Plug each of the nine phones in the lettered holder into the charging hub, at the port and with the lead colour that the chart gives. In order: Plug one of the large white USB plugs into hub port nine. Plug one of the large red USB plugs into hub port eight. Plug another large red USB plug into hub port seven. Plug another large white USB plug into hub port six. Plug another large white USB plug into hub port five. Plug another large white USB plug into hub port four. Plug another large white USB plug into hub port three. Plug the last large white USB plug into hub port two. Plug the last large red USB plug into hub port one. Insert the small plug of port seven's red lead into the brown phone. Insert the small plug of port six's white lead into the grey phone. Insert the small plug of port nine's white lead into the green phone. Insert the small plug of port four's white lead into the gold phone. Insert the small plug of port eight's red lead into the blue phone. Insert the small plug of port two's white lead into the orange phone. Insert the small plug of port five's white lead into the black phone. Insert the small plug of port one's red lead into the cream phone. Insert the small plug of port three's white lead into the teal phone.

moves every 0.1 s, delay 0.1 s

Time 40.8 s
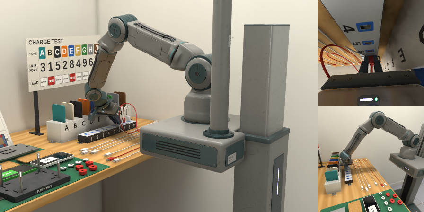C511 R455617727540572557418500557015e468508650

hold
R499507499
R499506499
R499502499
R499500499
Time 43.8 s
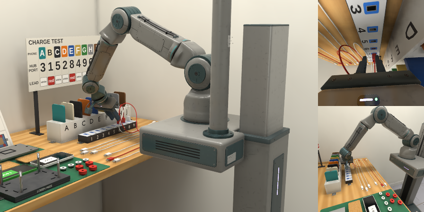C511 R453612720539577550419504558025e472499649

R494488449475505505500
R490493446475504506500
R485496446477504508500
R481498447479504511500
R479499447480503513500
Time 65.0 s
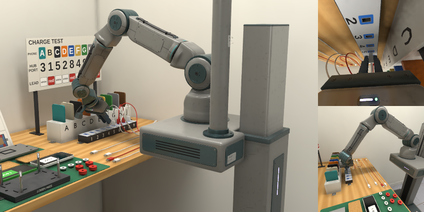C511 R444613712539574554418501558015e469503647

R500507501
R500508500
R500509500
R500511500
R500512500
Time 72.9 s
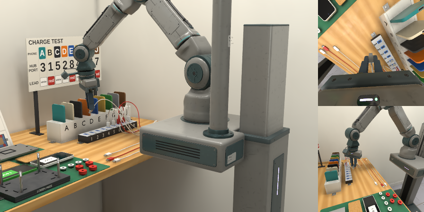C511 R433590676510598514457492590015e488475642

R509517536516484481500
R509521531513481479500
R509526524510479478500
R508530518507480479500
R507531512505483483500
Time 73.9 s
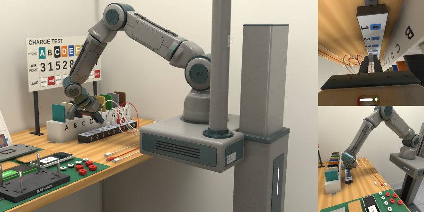C511 R439609697539574555418500557015e466498638

R500500500
hold
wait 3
R500502506
R500504512501500499500
R500505518
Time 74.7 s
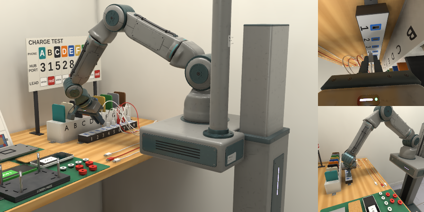C511 R439611698539574555418500557015e466499639

R501505519
R501506514
R500507508
R499507503
R500507501
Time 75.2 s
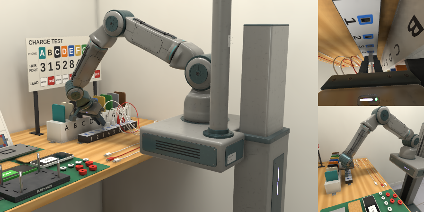C511 R439614705539573555418501557015e465504642

R500508500
R500509500e500506504
R500511500
R500512500
R500511500
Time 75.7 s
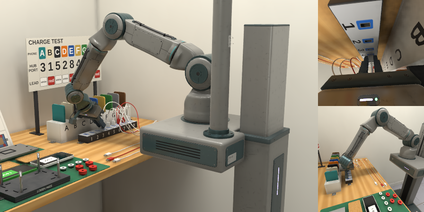C511 R439617705540573556418500557015e464506643

hold
hold
R500504500
R500501500
R500500500
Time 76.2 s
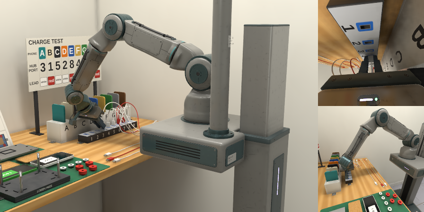C511 R439617705540573556418500557015e464507643

R500500500499500501510
hold
hold
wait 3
R499497497
R498492493499500500500
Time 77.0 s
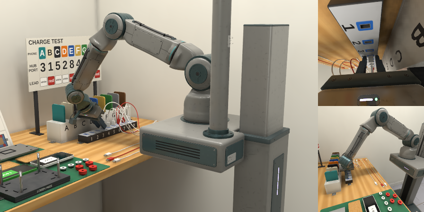C511 R439617705539574555418500557025e465506644

R497485485496500500500
R499481477492502500500
R504480467486503501500
R509481460480504503500
R514484454475505504500
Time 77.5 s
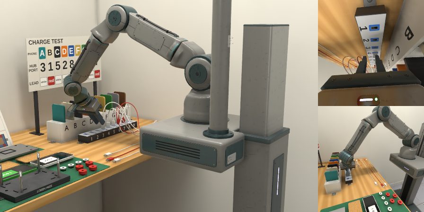C511 R439610696539580546419506559025e469498643

R517489449473505506500
R516495444473504509500
R515497441474504512500
R512499440476503516500
R509501442478503519500
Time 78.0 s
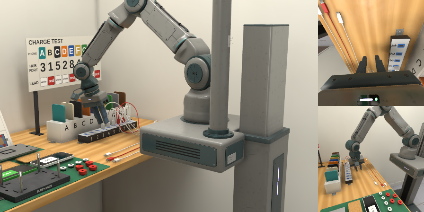C511 R446605669529596504421522558025e486484650

R507504444480503521500
R506506449482503523500
R505511455484503523500
R504516461486504522500
R503520469489503518500
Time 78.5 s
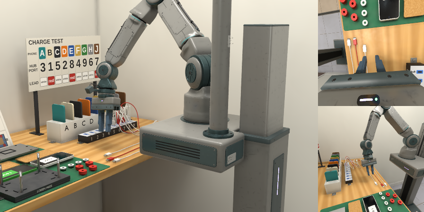C511 R450607642493596472418510556025e505480660

R502521477493502513500
R502518485496501507500
R502513491
R502507496
hold
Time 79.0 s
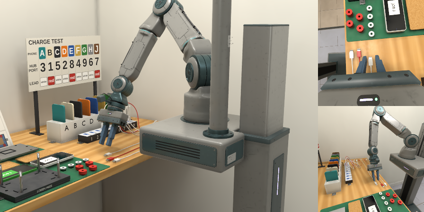C511 R451616631474589462418501558025e510490672

hold
R500500500
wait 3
R502503502495500503500
R504506505490500507500
R507510510485500511500
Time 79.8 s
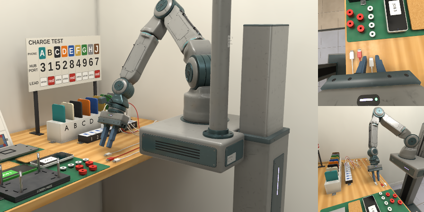C511 R451618631471586458418501557025e511493674

R508511511483500513500
R506511508485501511500
R503510504489501508500
R499510499494500504500
R498508496
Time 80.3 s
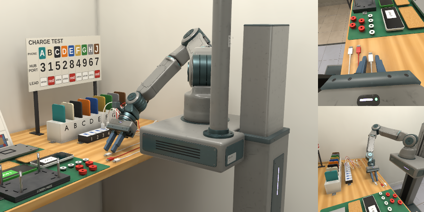C511 R454623634457567440418500558025e539523691

R498505497
R499503498
hold
R500501500500500500475
hold
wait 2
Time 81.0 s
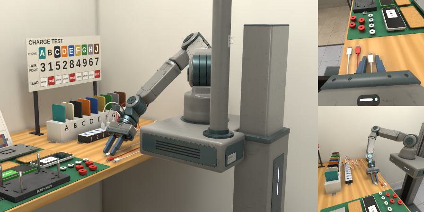C511 R453625633457567439418500558025e539527692

hold
hold
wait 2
R500496500
R500491501501500499500
R497481504503501497500
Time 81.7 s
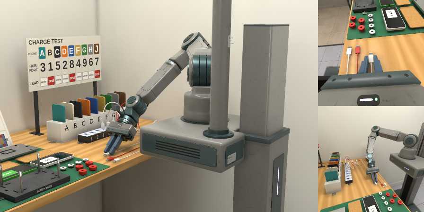C511 R453625633457567439418500558015e539527692

R494474507505502494500
R490469512509504489500
R487467516512507485500
R484468520514511481500
R483470523516514479500
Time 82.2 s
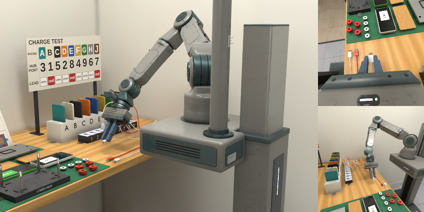C511 R450612639465579450422505563015e528501683

R481471525517516478500
R480471527518517479500
R481473530519517481500
R482476534520516482500
R483481538521513483500
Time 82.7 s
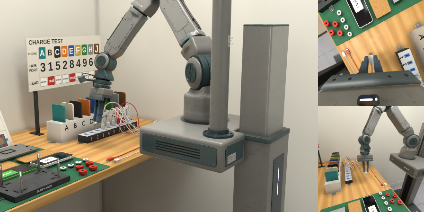C511 R441597652488598484446507584015e503472651

R484486542523508483500
R488494546523501483500
R490502547523494482500
R494512545520487480500
R497520539517481478500
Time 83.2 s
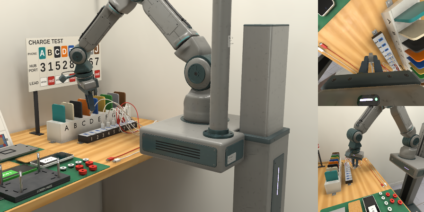C511 R433590673517596522454488588015e484475636

R501527532513478477500
R503532524510477477500
R505534517507481480500
R505532511504485484500
R505525507502491490500
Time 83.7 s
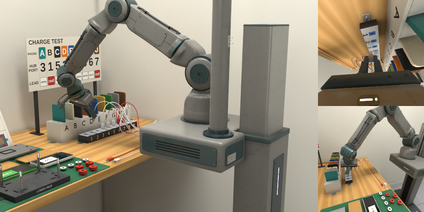C511 R432601687535580549425493566015e467493634

R504516504
R502508502500499499500
hold
hold
hold
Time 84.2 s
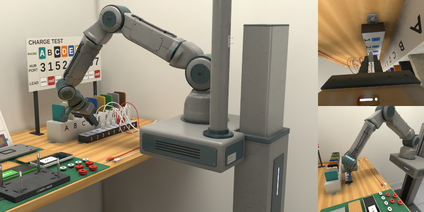C511 R434610690539574555418501557015e463500634

hold
hold
hold
R501501506
R501503512
R501505518
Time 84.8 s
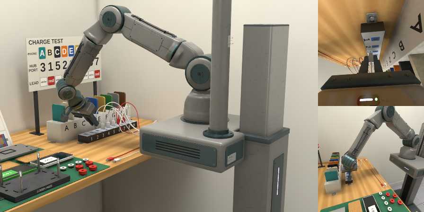C511 R434610690539574555418501557015e463500634

R501506519501500500500
R500507514
R500507507
R500507503
R500506501
